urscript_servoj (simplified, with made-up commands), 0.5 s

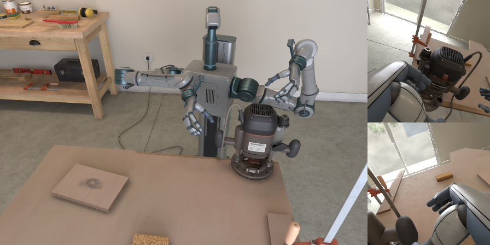R joints 109 36 96 124 37 73 -66, 472 120 918, 18 80 -57, 98 -21 2, 71, tips 15 5 122, 21 91 123, 4 90 123, -12 91 119, -28 91 104. L joints 155 108 101 125 -19 -132 135, 292 337 1026, 37 -72 -59, -81 -56 18, 67, tips 15 -7 122, 21 -88 123, 4 -88 123, -12 -89 120, -28 -90 104. Torso joints 528. Camera 1284 368 1564, -74 -31 -60, -38 93 -2
right: servoj([1.9104, 0.6332, 1.6830, 2.1660, 0.6382, 1.2703, -1.1576])
right: rq_move(61)
right: set_thumb([0.015, 0.005, 0.122])
right: set_index([0.021, 0.091, 0.123])
right: set_middle([0.004, 0.090, 0.123])
right: set_ring([-0.012, 0.091, 0.119])
right: set_little([-0.028, 0.091, 0.104])
left: servoj([2.6987, 1.8904, 1.7567, 2.1782, -0.3280, -2.3005, 2.3563])
left: rq_move(73)
left: set_thumb([0.015, -0.007, 0.122])
left: set_index([0.021, -0.088, 0.123])
left: set_middle([0.004, -0.088, 0.123])
left: set_ring([-0.012, -0.089, 0.120])
left: set_little([-0.028, -0.090, 0.104])
set_torso([0.528])

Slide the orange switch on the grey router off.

right: servoj([1.9253, 0.6036, 1.6802, 2.1314, 0.6817, 1.2923, -1.1886])
right: rq_move(60)
right: set_thumb([0.015, 0.004, 0.122])
right: set_index([0.021, 0.090, 0.122])
right: set_middle([0.004, 0.091, 0.123])
left: servoj([2.6962, 1.8933, 1.7514, 2.1842, -0.3375, -2.2853, 2.3417])
left: rq_move(71)
left: set_thumb([0.015, -0.006, 0.122])
left: set_index([0.021, -0.089, 0.123])
